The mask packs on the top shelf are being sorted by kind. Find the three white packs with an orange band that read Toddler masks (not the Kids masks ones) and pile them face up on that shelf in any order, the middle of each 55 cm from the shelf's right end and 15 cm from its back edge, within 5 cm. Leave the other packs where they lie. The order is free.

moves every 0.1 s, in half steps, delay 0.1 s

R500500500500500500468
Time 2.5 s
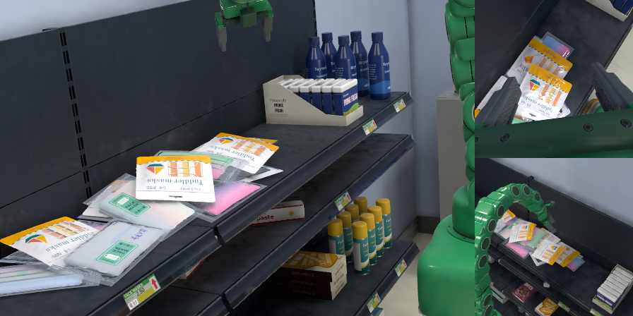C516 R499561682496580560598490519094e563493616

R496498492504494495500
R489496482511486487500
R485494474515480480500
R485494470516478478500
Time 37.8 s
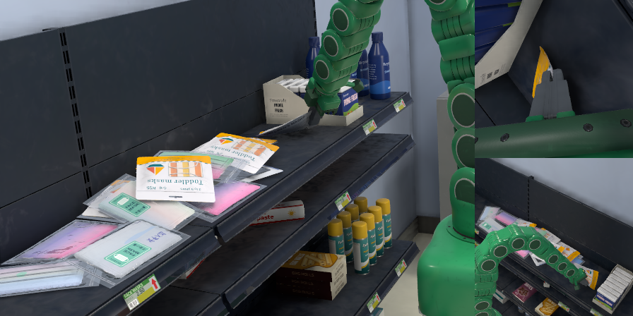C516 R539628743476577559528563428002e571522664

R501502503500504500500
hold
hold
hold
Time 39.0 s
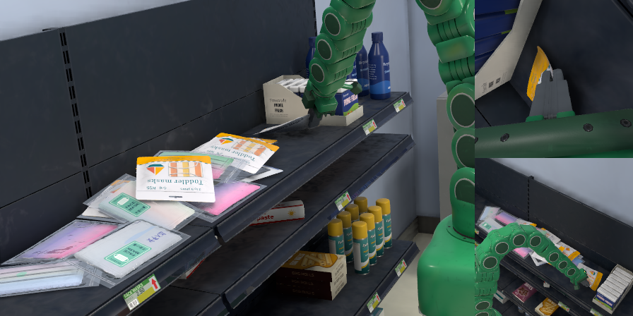C516 R539629744480578560524563426006e566524663

R508494490500500500537
R514484484
R520470479500496500500
R516450484498486499500
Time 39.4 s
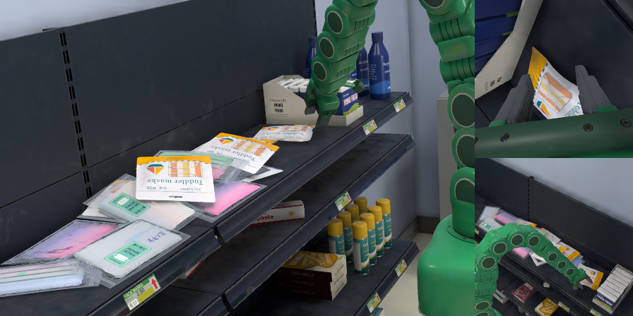C516 R541627742480578560524563426058e568522660

R508434490497478497500
R502428494497474497500
R501434496496476499500
R501448498496480499500
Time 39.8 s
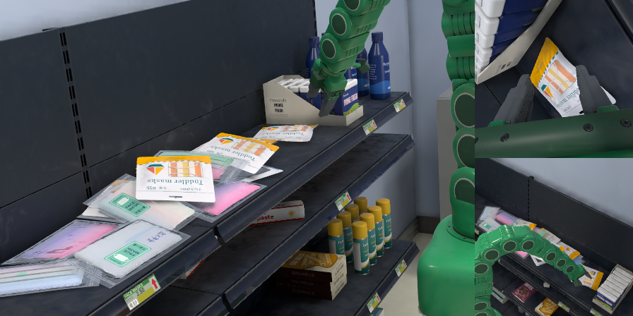C516 R543614739472579555536562430058e584513659

R501462496498486499500
R501480498
R500492500500498500500
hold
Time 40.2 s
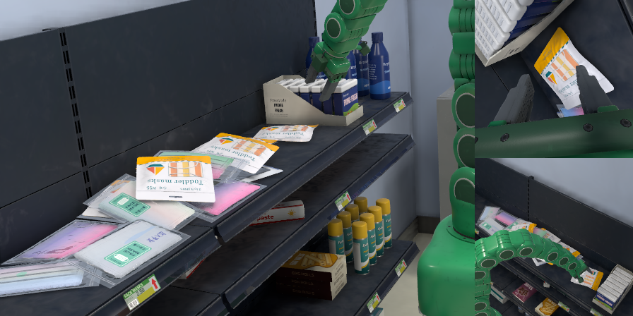C516 R543605738467580551543560433058e594509659

hold
hold
hold
R485500474500492500500
R470500446498484499500
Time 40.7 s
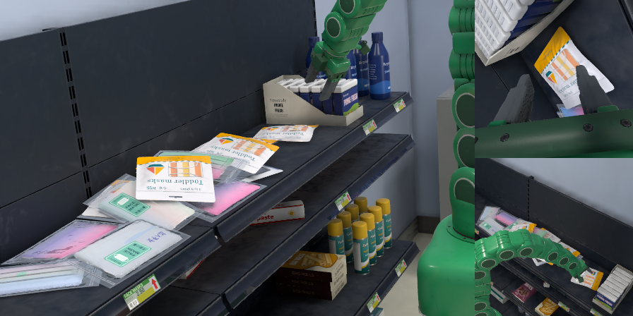C516 R542605738467580550544560434058e594509660

R458502425498480499500
R450504409498476499500
R448506403497474497500
R449502401497472497500
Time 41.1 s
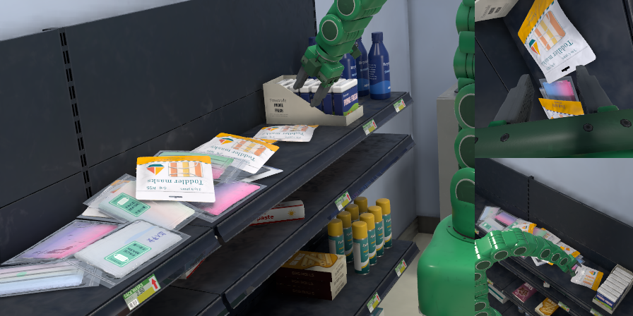C516 R533605720460580544555560442058e595508652

R447502400498472499500
R446504402496472499500
R447506400496472499500
R450504403496474499500e494498475
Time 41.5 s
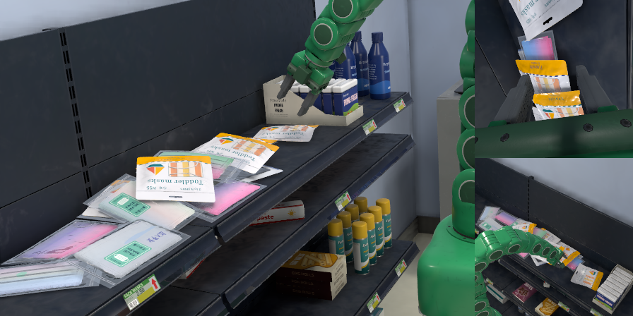C516 R521605698453581535566559454058e595507644

R455502413496476499500e492498478
R460500425498478499500
R468500443497484501500
R481500462497488501500
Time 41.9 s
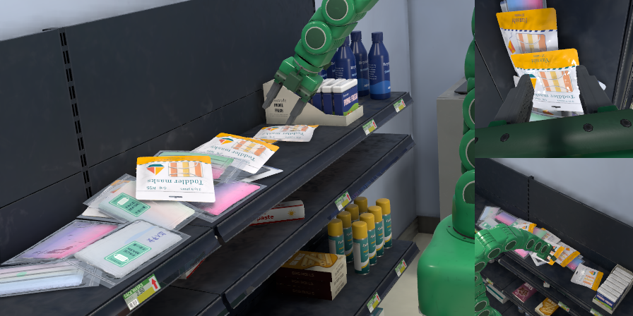C516 R512606680449582526574558465058e593507638

R490500480
hold
hold
hold
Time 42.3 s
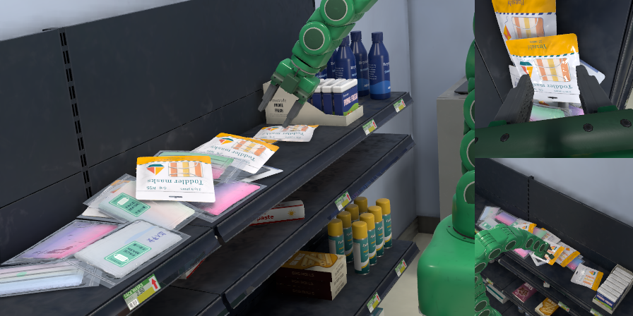C516 R511606676447582523575558467058e593507638

R493524496501500498514
R484546490499500497500
R480554489
R479552493
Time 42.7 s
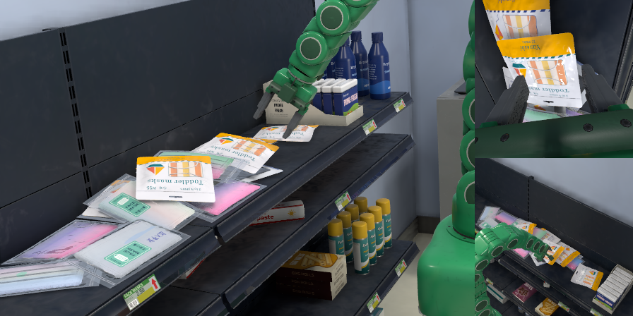C516 R508612675448583523575556467072e588509639

R479548499
R479544506501500498500
R478534508
R480526508
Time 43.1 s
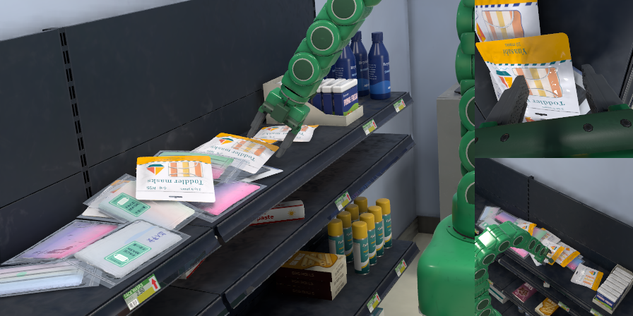C516 R503623676449583523576556467072e578514642

R480522508
R480516508
R490508505
R497500501
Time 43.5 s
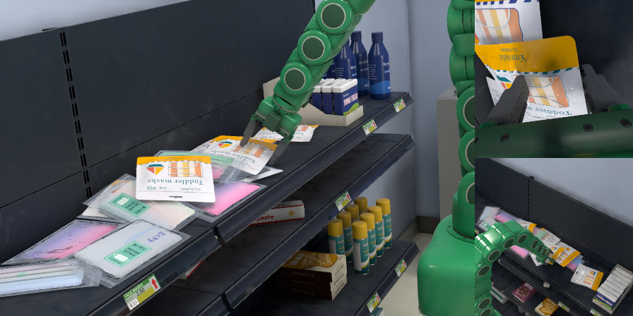C516 R499627677449583523576556467072e571517644

R500498500500500500497
R500500500
R500502500500500500497
R500500500500500500497
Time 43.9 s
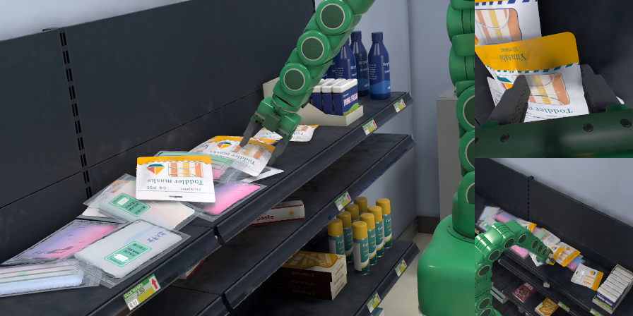C516 R499627677449583523576556467068e571517645

hold
R500500500500500500497
hold
R500500500500500500497
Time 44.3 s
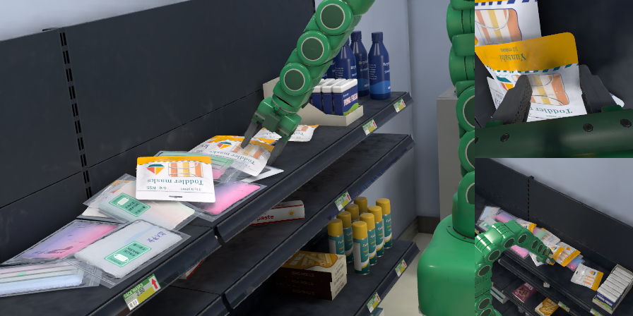C516 R499627677449583523576556467063e571517645

hold
R500500500500500500497
hold
hold
